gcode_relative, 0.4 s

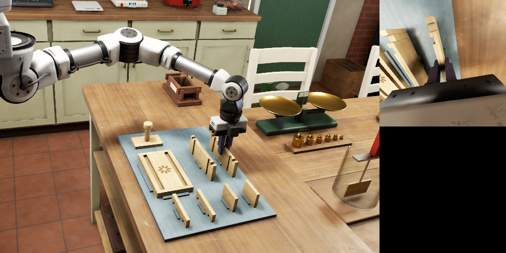R 830 -188 60, 0 0 -100, 99 -12 0, 13. Base. Camera 142 -1010 748, 48 72 -50, 86 -49 12

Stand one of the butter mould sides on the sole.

G91 G1 X-0.4 Y-0.1 Z5.5 A0.0 B0.0 C0.0 S0.0
